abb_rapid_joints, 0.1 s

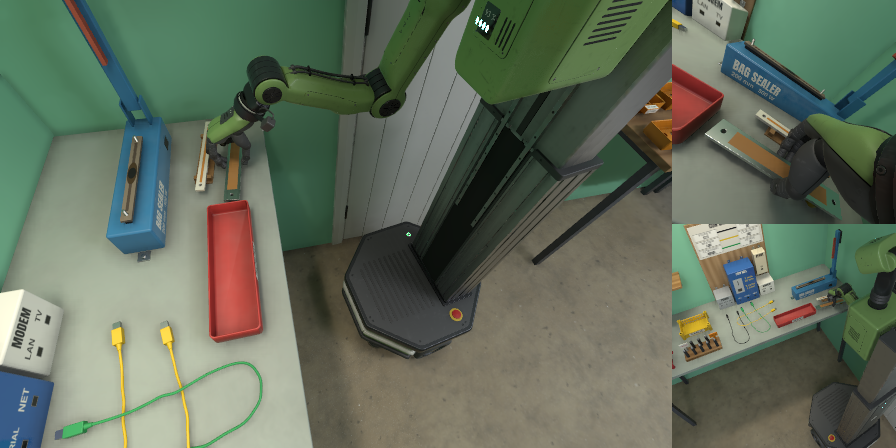R joints 8 11 108 -80 17, 519 -236 844, 0 0 -100, 96 -26 0, 30, tips 15 24 125, 24 69 126, 6 69 126, -11 43 56. Torso joints 728. Base. Camera 514 355 1419, -23 -50 -84, -93 36 4
MoveAbsJ [7.8,10.6,107.6,-79.7,17.2], vmax, fine, tool0;
g_MoveTo 30.4;
Set_thumb [14.7,23.6,124.7];
Set_index [23.5,69.0,125.7];
Set_middle [6.4,69.0,125.7];
Set_ring [-10.5,42.9,56.4];
Set_torso [728.4];
Set_base [0.0,0.0,0.0];

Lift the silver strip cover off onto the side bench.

MoveAbsJ [7.7,10.6,107.7,-79.7,17.2], vmax, fine, tool0;
g_MoveTo 15.2;
Set_thumb [15.2,27.6,123.7];
Set_index [23.5,67.5,124.7];
Set_middle [6.3,66.5,124.7];
Set_ring [-10.5,42.4,57.4];
Set_base [0.1,0.0,0.0];
